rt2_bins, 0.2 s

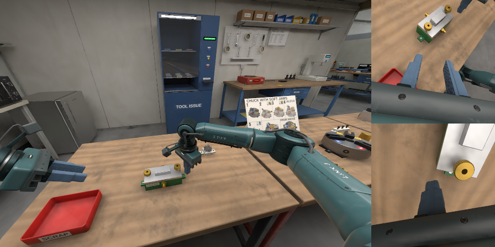R 485 -105 82, 0 0 -100, 90 44 0, 0. L 423 224 218, 29 -67 -69, -85 -50 13, 38. Base. Camera 119 -19 506, 87 -18 -46, -21 -98 0

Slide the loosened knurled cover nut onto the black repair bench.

0 128 128 128 128 128 128 255 128 128 128 128 128 128 167 128 128 128
